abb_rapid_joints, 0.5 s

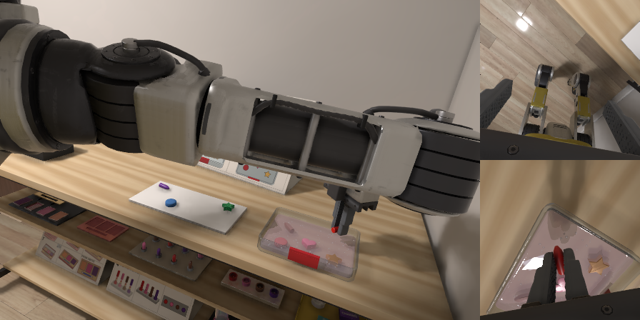R joints 108 107 -117 92 -95 80 -119, 259 -596 53, 1 0 -100, -96 -28 -1, 11. L joints 119 31 -87 111 120 -97 83, 333 75 309, 0 0 -100, 0 -100 0, 110. Torso joints 388. Base. Camera -264 -298 403, 92 -11 -36, -8 -99 10
T_ROB_R: MoveAbsJ [107.9,107.0,-116.8,92.2,-95.4,80.3,-119.3], vmax, fine, tool0;
T_ROB_R: g_MoveTo 11.0;
T_ROB_L: MoveAbsJ [119.2,30.5,-86.8,111.0,120.2,-97.1,83.3], vmax, fine, tool0;
T_ROB_L: g_MoveTo 110.0;
Set_torso [387.5];
Set_base [0.0,0.0,0.0];

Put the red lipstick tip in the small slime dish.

T_ROB_R: MoveAbsJ [106.5,105.3,-120.2,90.3,-94.3,76.1,-120.0], vmax, fine, tool0;
T_ROB_R: g_MoveTo 0.0;
